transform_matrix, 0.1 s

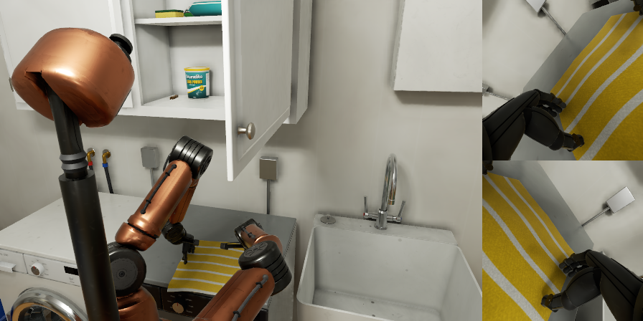R 476 343 881, 2 0 -100, 63 78 1, 54, tips 12 6 105, 18 72 105, 3 73 105, -10 73 102. L 293 491 880, 1 0 -100, -63 -78 0, 54, tips 13 -6 105, 17 -72 105, 4 -73 105, -10 -73 102. Camera -19 -559 1629, 43 84 -33, 89 -46 -2
right matrix: -0.778 0.627 0.017 0.476 0.628 0.779 0.002 0.343 -0.012 0.012 -1.000 0.881; gripper: 0.054; thumb: 0.012 0.006 0.105; index: 0.018 0.072 0.105; middle: 0.003 0.073 0.105; ring: -0.010 0.073 0.102
left matrix: 0.779 -0.628 0.008 0.293 -0.628 -0.779 0.000 0.491 0.006 -0.005 -1.000 0.880; gripper: 0.054; thumb: 0.013 -0.006 0.105; index: 0.017 -0.072 0.105; middle: 0.004 -0.073 0.105; ring: -0.010 -0.073 0.102

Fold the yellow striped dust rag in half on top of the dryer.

right matrix: -0.784 0.621 0.017 0.475 0.621 0.784 0.002 0.344 -0.012 0.012 -1.000 0.865; thumb: 0.013 0.006 0.105
left matrix: 0.780 -0.625 0.008 0.293 -0.625 -0.780 0.000 0.491 0.006 -0.005 -1.000 0.866; thumb: 0.012 -0.006 0.105; middle: 0.004 -0.073 0.106; ring: -0.011 -0.073 0.102
